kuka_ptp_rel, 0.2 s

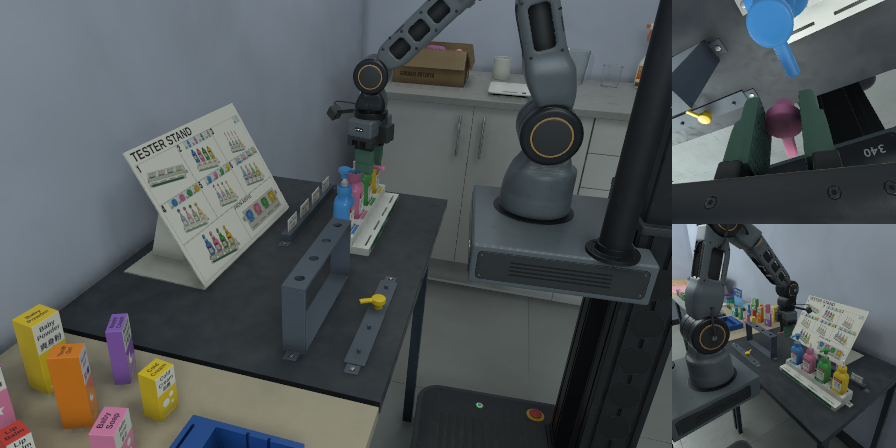R joints -1 9 127 0 44 19, 405 7 206, 0 1 -100, -31 -95 0, 25. Torso joints 545. Base. Camera 229 1121 609, 19 -88 -44, -97 -22 2

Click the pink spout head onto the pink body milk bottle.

PTP_REL {A1 5.91, A2 2.30, A3 -4.17, A4 0.01, A5 1.87, A6 -11.29}
GRIP(17.0)
